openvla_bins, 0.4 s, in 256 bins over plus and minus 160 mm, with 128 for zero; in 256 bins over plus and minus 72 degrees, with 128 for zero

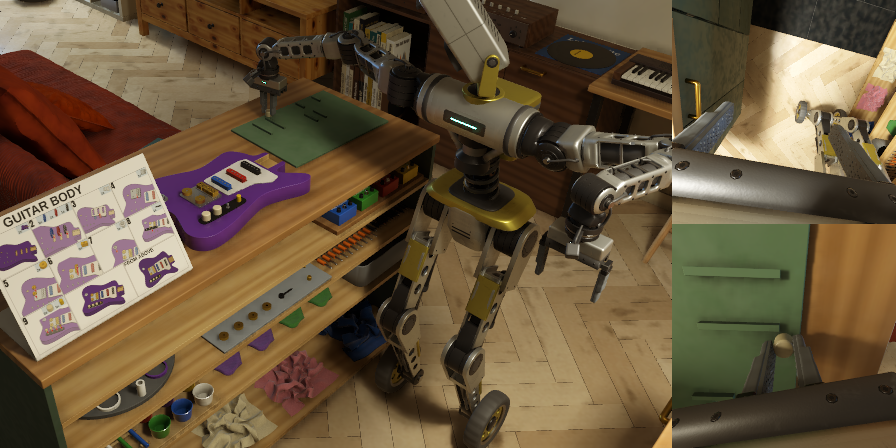R -218 -370 2454, -4 81 59, -88 -31 37, 22. L 457 113 1497, -4 81 59, -76 -41 51, 110. Base. Camera 1189, 4 -81 -59

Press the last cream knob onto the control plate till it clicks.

126 114 86 128 128 128 1 128 128 128 128 128 128 255 128 128 128
